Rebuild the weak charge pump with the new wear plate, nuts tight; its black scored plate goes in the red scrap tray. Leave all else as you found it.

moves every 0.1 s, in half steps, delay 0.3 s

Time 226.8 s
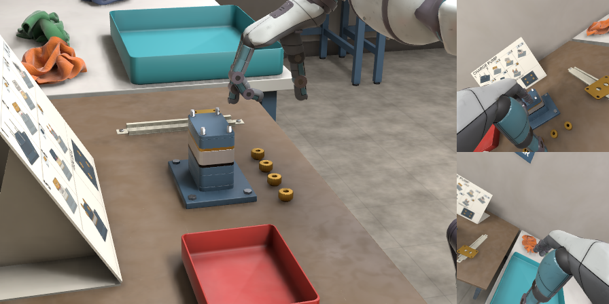C524 R517538702500600500401500488119t521486652i530630654m506630655e634481778 L521611563500600500597500524096t521507654i530377655m507403652e601561467

L499500498t500498501i500504501m500502500
L491496495t500494501i500509501m500507500
L479490489501500502500t500491501i500511501m500510500
L462490481t500489501i500510500m500510500
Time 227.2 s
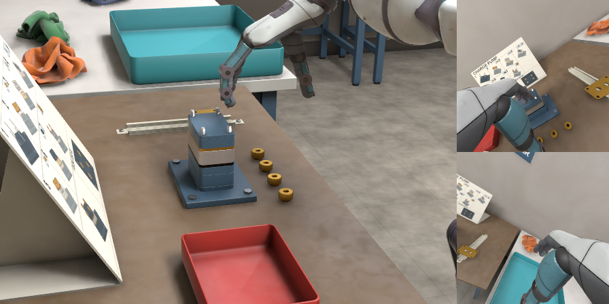C524 R517538702500600500401500488119t521486652i530630654m506630655e634481778 L521611563500600500597500524119t522514652i534371654m509371654e601561467

L448494472t500489501i500510500m500510500
L432496462i500509500m500511500e490486497
L423496456i500504500m500505500e489484499
L427502458500498503500t499499498i500502500m500504500e491488502
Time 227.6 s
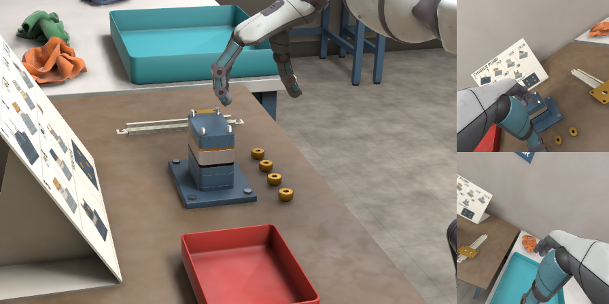C524 R517538702500600500401500488119t521486652i530630654m506630655e634481778 L514610560500600500597500524095t522501655i533386655m509384654e601559466

L440504468i500501500e492494503
L464512480500500503500t500497500
L484516489t500496500
L495512496t500493500i500503500m500504500
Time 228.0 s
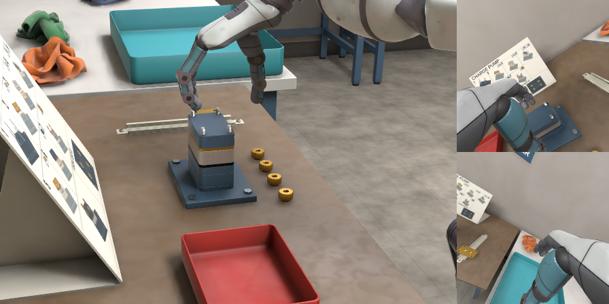C524 R517538702500600500401500488119t521486652i530630654m506630655e634481777 L501610552499600500597501524086t521497654i533391655m509391654e599557466

Lt500501500i500501500m500501500
L500504500501500502500t501500500
Lt500501500i500499500m500498500
Lt500499500
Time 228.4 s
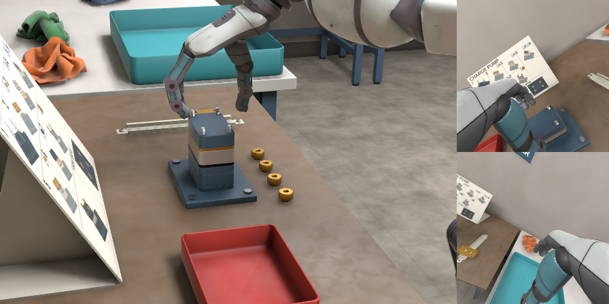C524 R517538702500600500401500488119t521486652i530630654m506630655e634481778 L497612550499600500597501524078t521492653i533393655m509394654e598557467

hold
hold
L500508500
L498516501
L498528501
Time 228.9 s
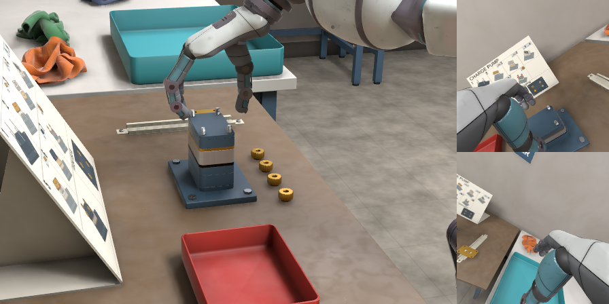C524 R517538702500600500401500488119t521486652i530630654m506630655e634481778 L497612550498600500597502524080t521493653i533392655m509392654e599558467

L498532501
L498530501
L498524501t500499500i500501500m500502500
L498516501t500496500i500504500m500505500
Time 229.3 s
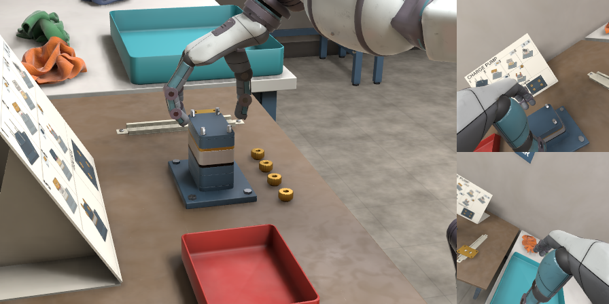C524 R517538702500600500401500488119t521486652i530630654m506630655e634481778 L497617551498600500597502524080t521493653i533392655m509392654e599560468

L501510502
Lt500496500i500504500m500505500
L500502500t500496500i500505500m500505500
Lm500505500
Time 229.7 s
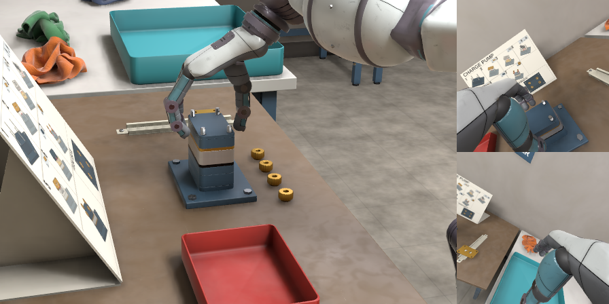C524 R517538702500600500401500488119t521486652i530630654m506630655e634481777 L497621551498600500597502524074t522490653i533395655m509396654e599562468

Lt500496500i500505500m500505500
Lt500496500i500505500m500505500
Lt500496500i500505500m500505500
Lt500496500i500505500m500499500
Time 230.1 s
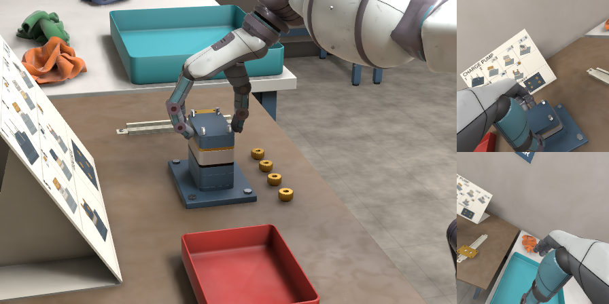C524 R517538702500600500401500488119t521486652i530630654m506630655e634481777 L497621551498600500597502524064t522486653i533401655m509402654e599562468

Lt500496500i500501500m500499500
Lt500493499i500504499m500505499
Lt502474495i499514497m500515496
L500498500t504457488i498524495m499523493
L500494500t504451484i498526494m499525492
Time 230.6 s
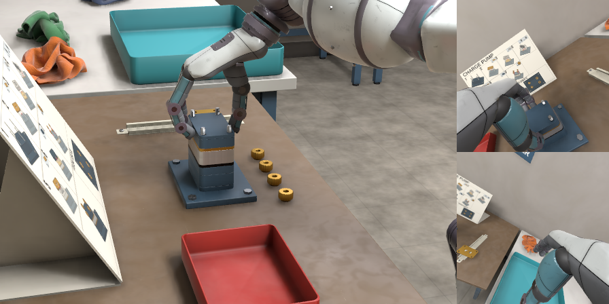C524 R517538702500600500401500488119t521486652i530630654m506630655e634481778 L497621551498600500597502524058t522482654i534404655m509403655e599562468

L500486500t504450484i498528494m499526492
L500476500
L501462502t505450483e494480495
L501452502i497527493e492474493
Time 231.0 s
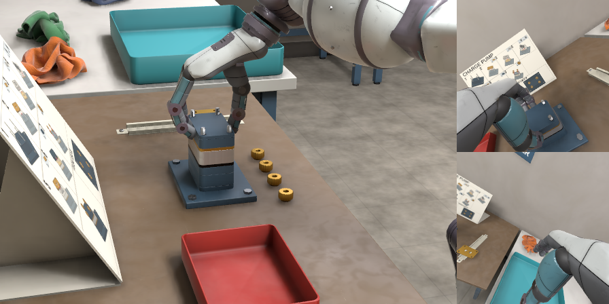C524 R517539702500600500401500488119t521486652i530630654m506630655e634481777 L497621551498600500597502524053t522479653i534406654m509405654e599562468

L500438503
L493436513
L481442525
L464466545
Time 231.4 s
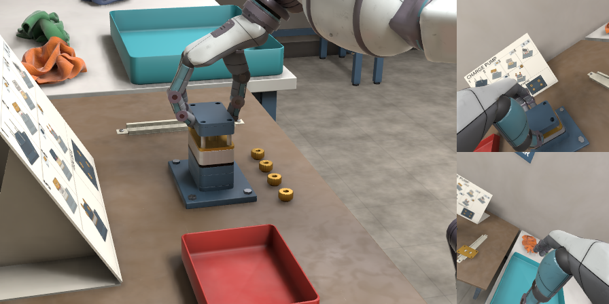C524 R517538702500600500401500488119t521486652i530630654m506630655e634481777 L496613551498600500597502524053t522480653i534407655m510406654e598558467

L449486562e438506553
L442498575e430510567
L439500578e431510571
L440500579e434508574
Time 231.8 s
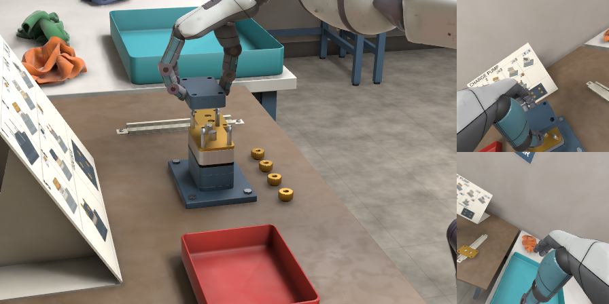C524 R517538701500600500401500488119t521486652i530630654m506630655e634481777 L491606557498600500597502524053t522480653i534407655m510406654e593557471

L440500577e438506576
L442506575e445506576
L446516570e452510572
L464546548e475522552
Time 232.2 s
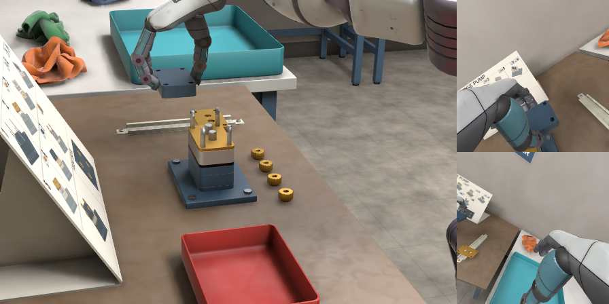C524 R517539702500600500401500488119t521486652i530630654m506630655e634481777 L479607573499600500597501524053t522480653i534407655m510406654e579559485

L484576522e498534530
L497588502e513538513
L502582496e515536509
L502572496e513532507
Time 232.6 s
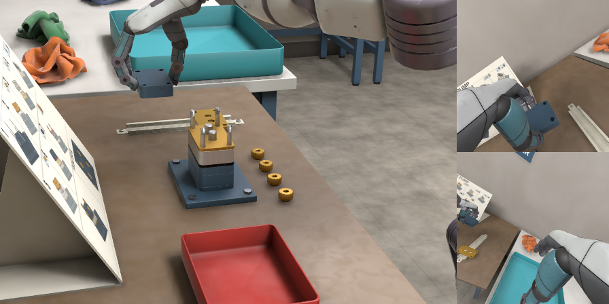C524 R517539702500600500401500488119t521486652i530630654m506630655e634481777 L469617586499600500597501524053t522480653i534406655m510406654e569564501

L504568499e512530509
L503556500e509524508
L503544500e509518508
L503534500e505514506
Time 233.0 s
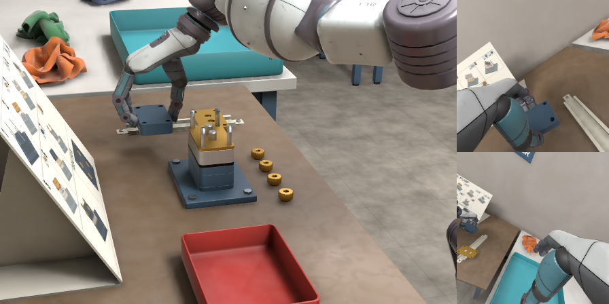C524 R517538701500600500401500488119t521486652i530630654m506630655e634481777 L469632585498600500597502524053t522480653i534407655m510406654e571569503

L503526500e504512505
L502518499e502508503
L502506499e501504502
hold
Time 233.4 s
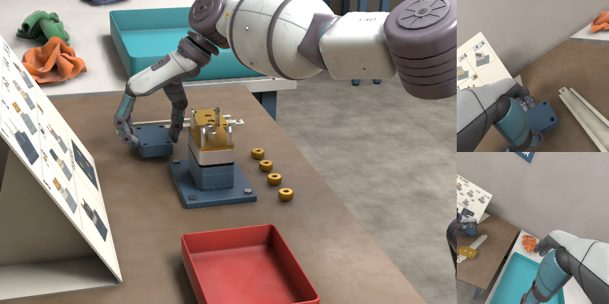C524 R517538702500600500401500488119t521486652i530630654m506630655e634481778 L469642585498600500597502524053t522480653i534407655m510406654e573573505

hold
hold
hold
L500504500t503473495i498514498m499513497
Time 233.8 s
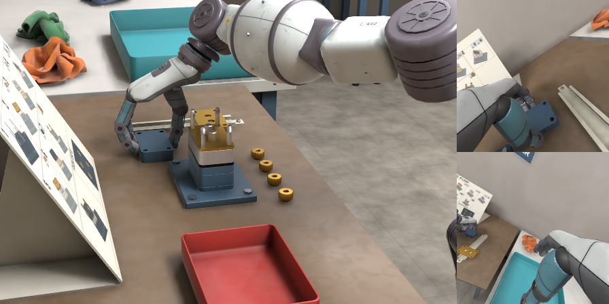C524 R517539702500600500401500488119t521486652i530630654m506630655e634481778 L469644585498600500597502524053t522479653i534406655m510406655e574575505

Lt500501500i500501500m500501500
L502502499i500499500m500499500
hold
Lt500499500i500499500m500499500
Lt500501500
Lt500504500i500496500m500496500
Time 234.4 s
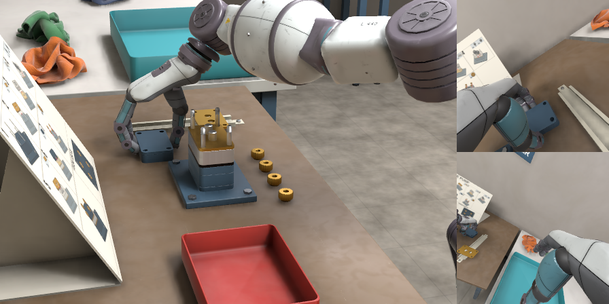C524 R517539702500600500401500488119t521486652i530630654m506630655e634481778 L469644585498600500597502524057t522482653i534404655m510404655e574575505

Lt500507499i500492499m500492499
Lt500507499i499490499m499490499
Lt500506500i499492500m499492500
Lt500503500i500497500m499497500
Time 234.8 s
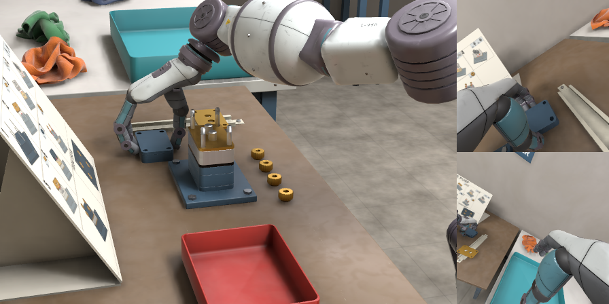C524 R517539702500600500401500488119t521486652i530630654m506630655e634481778 L469644585498600500597502524063t522484653i534401655m510401655e574575505

Lt500501500
Li500501500m500502500
Li500501500
hold
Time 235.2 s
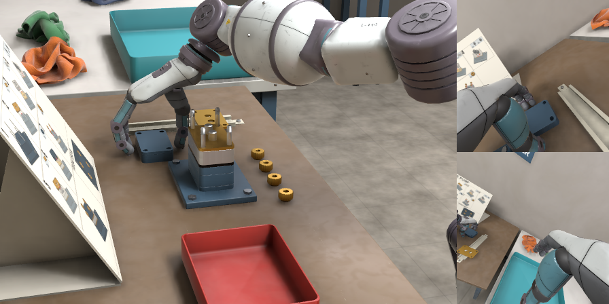C524 R517539702500600500401500488119t521486652i530630654m506630655e634481778 L469644585498600500597502524077t522491653i534393654m509393654e574575505

hold
L500494500t500503500i500497500m500497500
L500488500t500506500i500494500m500493500
L500480500t500509500i500491500m500490500
L501476502500502500500t500510500i500490500m500489500
L505470509500516500500t500511500i500489500m500490500
L511470517500530500500t500511500i500491500m500490500e499474476
